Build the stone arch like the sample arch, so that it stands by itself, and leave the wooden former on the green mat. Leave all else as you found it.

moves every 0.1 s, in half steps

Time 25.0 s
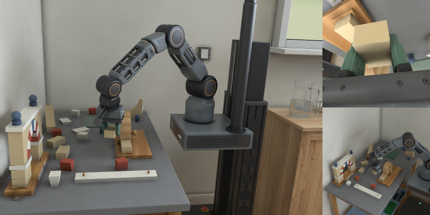C515 R458602537501597525400499505040e510507573

R571506519501458498500
R553524522501470498500
R528536519500484500500
R508536515500494500500
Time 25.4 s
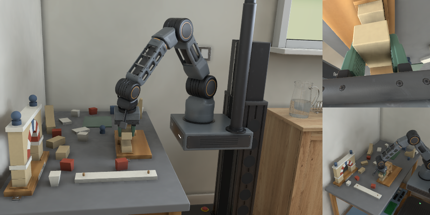C515 R470606541495597525402500482040e516502575

R499524507
hold
R500500500
hold
R499500502
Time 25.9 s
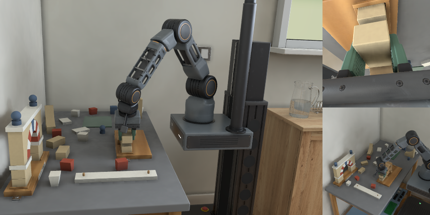C515 R470609542495597525402500482040e515503574

R499506502
R499512504
R499516507503500500500
R498514506
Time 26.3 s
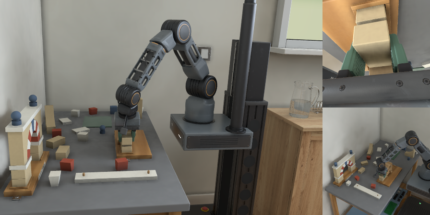C515 R469611543495596526402500482040e514504573

R499510502
R499504502500500500514
hold
hold
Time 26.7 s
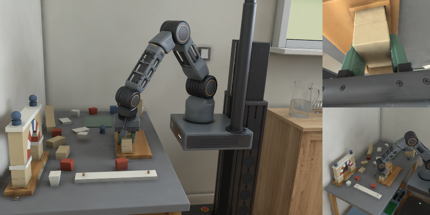C515 R469613544495596526402500482040e513505573

R500500500
hold
hold
hold
hold
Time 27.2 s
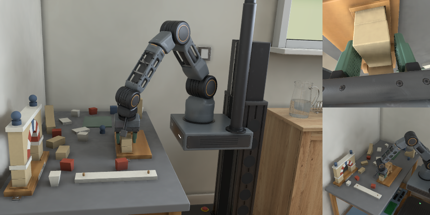C515 R469613544495596526402500482054e513505573

R501474496
R499444492500502500494
R490416496496510499500
R475406507491522498500
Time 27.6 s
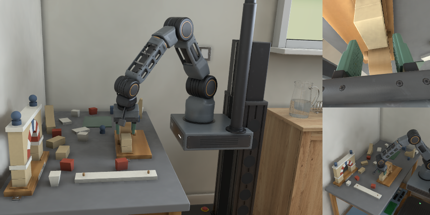C515 R468600543497597525401500487048e517501576

R446412525487534499500
R422430538484540500500
R404454546483544501500
R397470551483548501500
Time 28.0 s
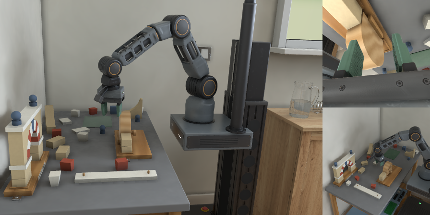C515 R451587551502599513401500516048e514499584

R396484552483550504500
R393494555482552508500
R394504554482552511500
R394510551482552511500
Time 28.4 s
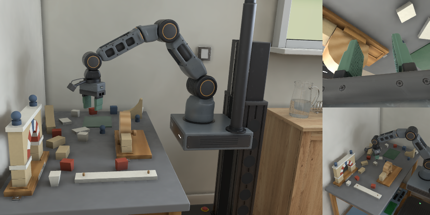C515 R429586562500600500414500551048e504504590

R393518553484552512500
R393526553485552514500
R393534553487552515500
R394542551488550516500
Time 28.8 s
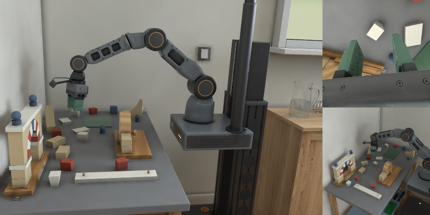C515 R407591573489599491439500579048e492513595

R400552548490546515500
R409562543492540515500
R427574532494534513500
R450576518496526510500
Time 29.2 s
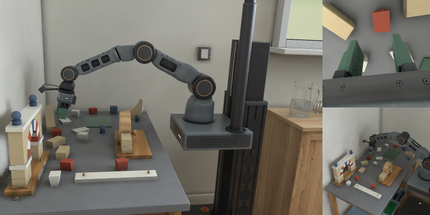C515 R390604581478597490463501593048e481528598

R471568506499516507500
R486554498
R495532496
R498512496
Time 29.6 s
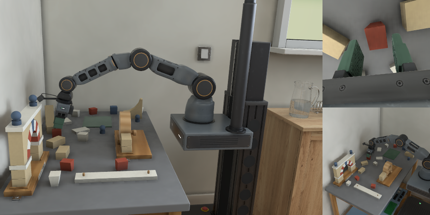C515 R387614582475596491468500595048e477536598

R500500497
hold
R500504500
R496518499
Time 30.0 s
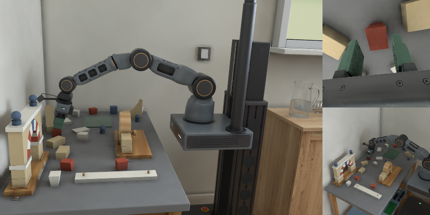C515 R386614581475596491467500595048e477536598

R493534499
R491542498
R493538499
R494530498
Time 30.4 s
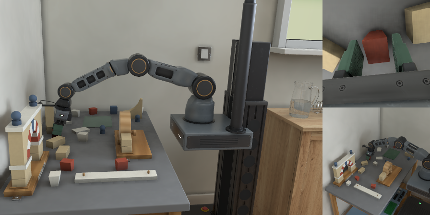C515 R385622581475597491467500595048e475542598

R496520499500500500460
R498512499500500500460
R500506500500500500460
R500502500
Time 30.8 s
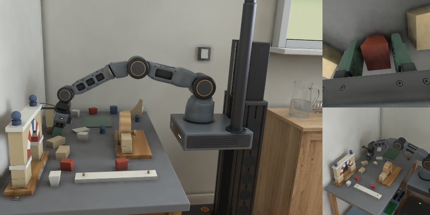C515 R384624581475597491467500595042e474545597

R500500500500500500460
R500500500500500500463
R500500500
hold
hold
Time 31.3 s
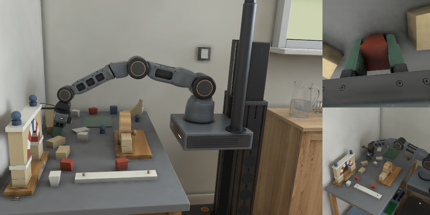C515 R384624581475597491467500595033e474545597

R503484500500502500500
R510470498500504500500
R528468495500508500500
R548484494500514500500
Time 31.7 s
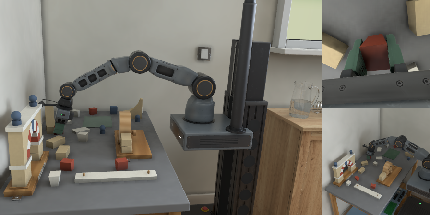C515 R388620580475596492472500596033e476539597

R555500492500518500500
R553512494500518500500
R535522496
R514524499500504500500
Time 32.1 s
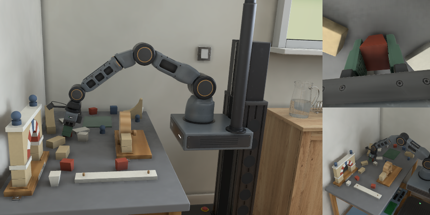C515 R397623579474596495481500598033e480530596

R501518498
R500508500500502500515
R500500500
hold
